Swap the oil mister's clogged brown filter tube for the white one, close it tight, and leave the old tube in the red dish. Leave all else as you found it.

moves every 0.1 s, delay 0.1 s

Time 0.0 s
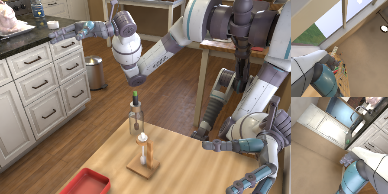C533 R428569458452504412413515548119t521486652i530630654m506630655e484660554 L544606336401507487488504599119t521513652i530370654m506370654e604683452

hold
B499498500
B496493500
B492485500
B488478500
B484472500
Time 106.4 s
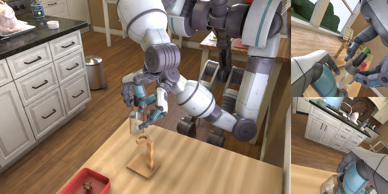C533 R492626427500600501421500561043t519524653i530585654m506589654e472512495 L494646427422547459452496588032t523479653i522408655m509444579e616686464

R499500500500445500500e450534536
R501500500500444500500e455531540
R502500499499445500500e458527546
R501499500499454500500
R501500501499466500500t500501501i500501500 Lt502464491
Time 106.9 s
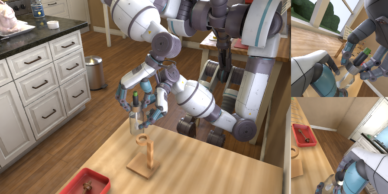C533 R492625426499600501404500472042t519524652i530585654m506588654e451526514 L494645427422547459452496588032t524479653i522408655m509444579e616686464

R501500500499480499500
R500500500499492499500t501502501i500503500m500501500
hold
hold
R500500500500501500500t502502500i499500500m500499500
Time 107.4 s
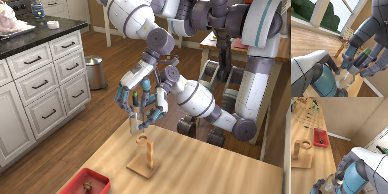C533 R492625426500600500411500455042t520525653i530588654m506588654e447528520 L494645427422547459452496588032t523479653i522408655m509444579e616686464

R500500500500503500500t502505500i499496500m500496500
R500500500500506500500t501502500
R500500500500509500500i500496500m500496500
R500500500500509500500t501500500i500501500m500496500
R501500499500508500500m500496500e505496492
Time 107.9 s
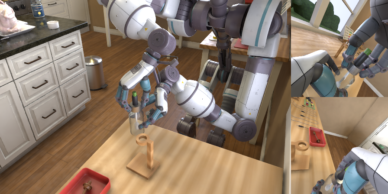C533 R492625426500600500407500464038t520527653i530585655m506584654e448528518 L494645427422547459452496588032t523479653i522408655m509444579e616686464

R500500500500512500500m500496500
R500500500500517500500m500496500
R500500500500521500500t501512498i500493499m500498499 Lt501464491
R500500499500522501500t502525494i500486496m500495497e510500480
R500500499500522501500t504536489i500479494m500491496
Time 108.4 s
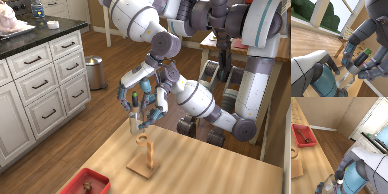C533 R492625427500600499400500496033t519529653i530585654m506581654e453528510 L494645427422547459452496588032t523479653i522408655m509444579e616686464

R500500500501521500500m500490496
R500500500501522500500t508533490i499479494m501489496e508502484
R499500500500521500500m501489496
R500500499500516500500t510532490
R500500500500511500500
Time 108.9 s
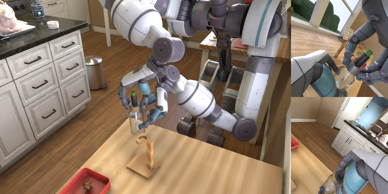C533 R492625426500600500405501530031t515531652i531583654m506581654e456529503 L494645427421547460452496588032t522478653i522407655m509444579e616686464

R500500500501508501500t513533490
R500500500500498500500 L500500500500500500500
hold
hold
hold
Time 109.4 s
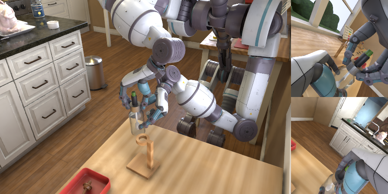C533 R492625427500600499405501531031t517531653i531584654m506580654e456530503 L494645427421547460453495588032t521478653i522407655m509444579e617686464

Rt513533489i498479493
Rt510524494i498485496m500492497 Lt502475495i503524495
Rt503507499i500496499m500498499 Lt501493499i501507499
R500500500500502500500t500499500i501500500m500501500 Lt500501500i500499500
Ri500501500
Rt501500500i500501500m500501500 Lt500501500
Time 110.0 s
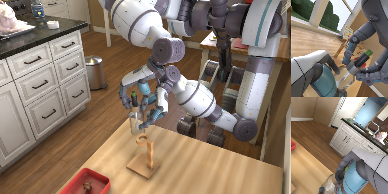C533 R492625427500600499405501531034t516529653i531585654m506581654e456530503 L494645427421547460453496588034t522479653i522405655m509444579e617686464

R499500499500500500500t501500500i500501500m500501500 L501500500i500501500
R499497500t501497500i500503500m500503500 L501500501t500503500i500498500
R500488500t503494500i500507500m500509500 Lt500507500i500494500m500501505
R500476500t505491500i499510500m500512500 L502500502t500510500i499489500m500502509
R500465500t505490500i499511500m500513500e504481509 L511498505t500510500i499489500m500502509
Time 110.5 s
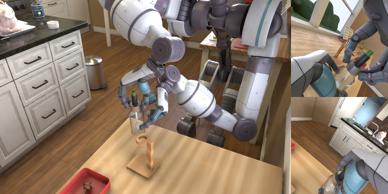C533 R492622426500600499405501532045t518524653i531591655m506588654e456528504 L494645428421547460452496588041t521485653i522400655m509445581e617686464

R501458502t503490500i499511500m500512500e505476512 L521495510t500509500i499490499m500500507
R506456510i499508500m500509500e504476516 L530490515t500508500i500492499m500500505
R510459519e502478519 L535486518i500495500m500500504
R513466529i500501500e500480522 L536480519
R515474533e498483523 L532476518t500501500
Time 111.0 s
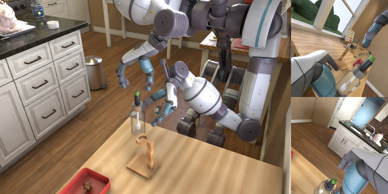C533 R494601432500600499405501532070t522513653i530604655m506603654e457516513 L508640435421547460453496588060t521497653i521386654m509446592e625687467

R513483528e498489518 L524479513
R508489519e499493512 L516486508
R504495508e500496505 L507493503
R501499502 L502498500
hold
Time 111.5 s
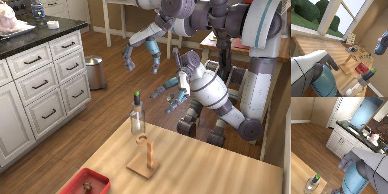C533 R499594443500600499405500532071t522512653i530604655m506603654e457512519 L517633440421547460453496588061t521498653i521386655m509446592e625688467

hold
hold
hold
hold
hold
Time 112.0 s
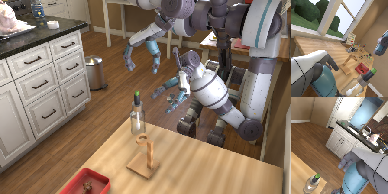C533 R499594443500600499405500532071t522512653i530604655m506603654e457512519 L517633440421547460452496588061t521498653i521386655m509446592e625688467

hold
hold
hold
hold
hold
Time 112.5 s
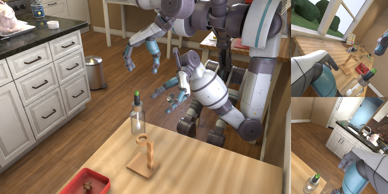C533 R499594443500600499405500532071t522512653i530604655m506603654e457512519 L517633440421547460452496588061t521498653i521386655m509446592e625688467

done
